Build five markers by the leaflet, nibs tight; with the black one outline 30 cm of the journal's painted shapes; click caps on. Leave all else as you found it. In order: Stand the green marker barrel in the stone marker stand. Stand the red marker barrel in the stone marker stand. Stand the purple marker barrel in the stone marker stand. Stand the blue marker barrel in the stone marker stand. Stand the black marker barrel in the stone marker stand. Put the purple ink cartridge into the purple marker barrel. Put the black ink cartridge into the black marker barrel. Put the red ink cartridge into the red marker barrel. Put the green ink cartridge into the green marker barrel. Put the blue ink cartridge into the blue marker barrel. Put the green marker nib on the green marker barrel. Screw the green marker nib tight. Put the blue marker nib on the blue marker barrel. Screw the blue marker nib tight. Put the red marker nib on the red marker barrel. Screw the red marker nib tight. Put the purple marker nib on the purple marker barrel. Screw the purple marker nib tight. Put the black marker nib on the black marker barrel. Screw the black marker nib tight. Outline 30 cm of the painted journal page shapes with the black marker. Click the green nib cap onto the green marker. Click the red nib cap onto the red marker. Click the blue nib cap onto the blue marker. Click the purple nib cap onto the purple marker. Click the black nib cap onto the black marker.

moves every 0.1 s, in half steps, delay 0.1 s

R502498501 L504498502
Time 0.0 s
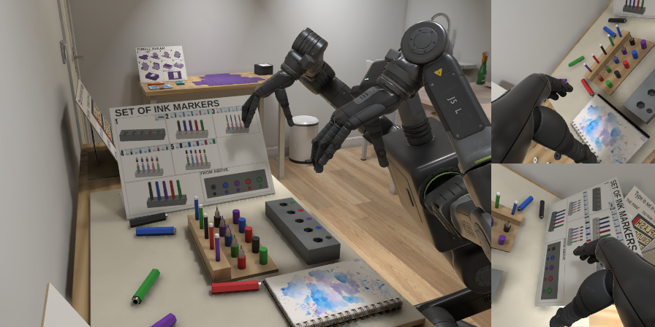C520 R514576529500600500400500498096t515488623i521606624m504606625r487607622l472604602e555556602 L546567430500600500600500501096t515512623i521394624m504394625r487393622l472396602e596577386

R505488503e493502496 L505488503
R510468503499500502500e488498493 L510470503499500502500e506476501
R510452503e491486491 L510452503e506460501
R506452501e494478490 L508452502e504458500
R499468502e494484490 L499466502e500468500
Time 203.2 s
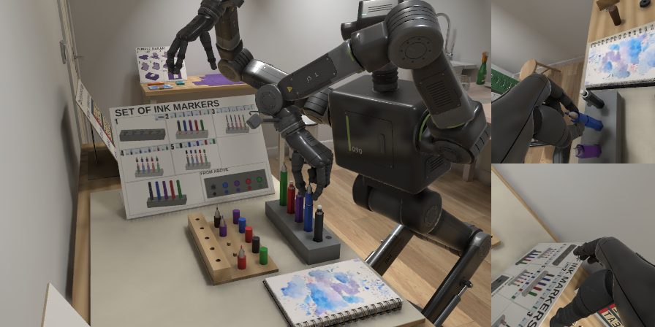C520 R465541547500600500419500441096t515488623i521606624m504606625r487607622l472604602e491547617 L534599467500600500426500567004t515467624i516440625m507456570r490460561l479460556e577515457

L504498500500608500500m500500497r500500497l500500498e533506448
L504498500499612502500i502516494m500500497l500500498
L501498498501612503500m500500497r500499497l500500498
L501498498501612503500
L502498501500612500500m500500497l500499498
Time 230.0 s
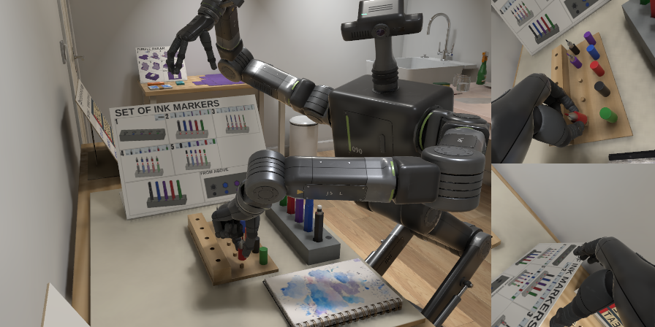C520 R465541547500600500419500441096t515488623i521606624m504606625r487607622l472604602e491547617 L497617443500600500559500419003t515467624i516440625m507456565r491460558l479460553e585568416

L535454549500462500500e546450487
L536456554500460500500e543444492
L538458555500460500500r500498499l500499499e538442498
L538460555502460501500e535440503
L539460558503458499500
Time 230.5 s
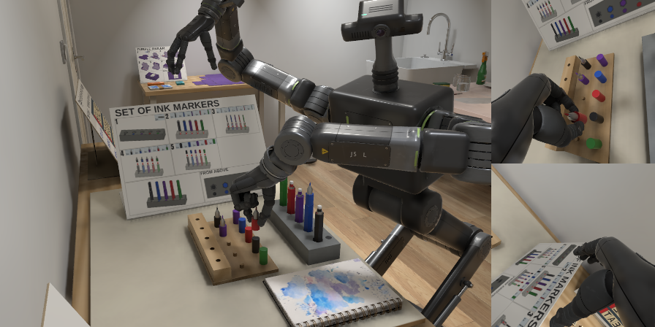C520 R465541547500600500419500441096t515488623i521606624m504606625r487607622l472604602e491547617 L504606454500600500581500442004t515467624i516440625m507455563r490458557l478459552e596556413

L539462558503458499500
L539464558501458498500
L539466558500460500500
L541468559500460500500
L540470561500458500500e498430540
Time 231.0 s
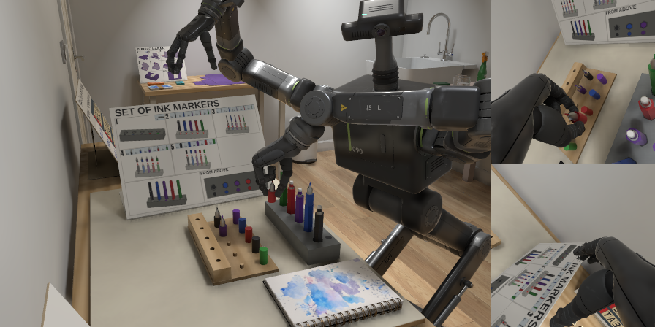C520 R465541547500600500419500441096t515488623i521606624m504606625r487607622l472604602e491547617 L514597469500600500597500474004t515467624i516440625m507455563r490457556l478458551e602540418

L540472561501458498500e492430548
L540474561501460498500e490434552
L536482554500464500500
L531492544500468500500
L523502533500476500500
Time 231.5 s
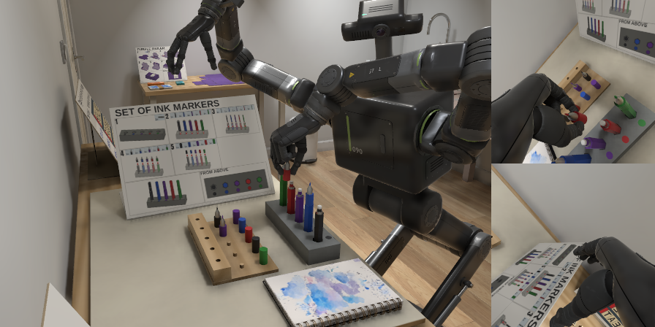C520 R465541547500600500419500441096t515488623i521606624m504606625r487607622l472604602e491547617 L523591484500600500600500508004t515467624i516440625m507455563r490457556l478458551e600524429

L514514519501486498500
L509516509
hold
hold
hold
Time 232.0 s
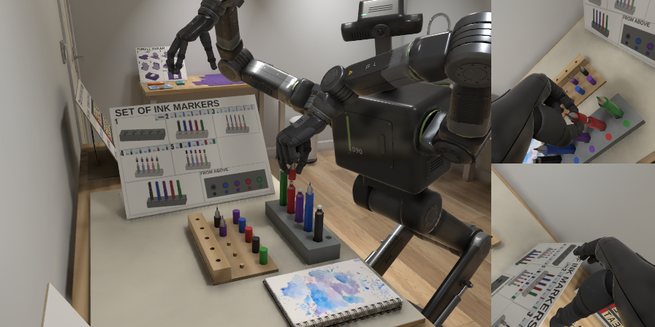C520 R465541547500600500419500441096t515488623i521606624m504606625r487607622l472604602e491547617 L526593489501600500598499520004t515467624i516440625m507455563r490457556l478458551e597520434

hold
L503498499501498503500
L503500499
L503502499499500502500
L500506500
L502508501
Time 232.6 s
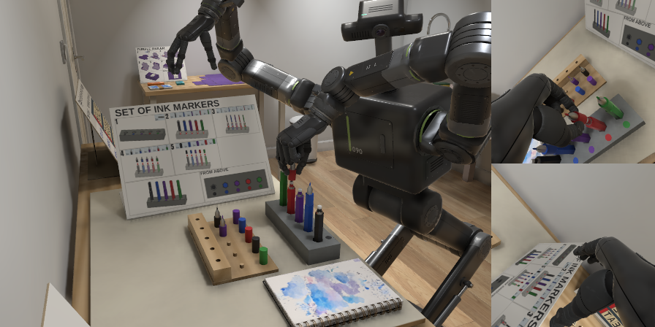C520 R465541547500600500419500441096t515488623i521606624m504606625r487607622l472604602e491547617 L526594489499600500598500520004t515467624i516440625m507455563r490457556l478458551e597520434

L503508499
L503506499
L503508499
L503508499
L503508499
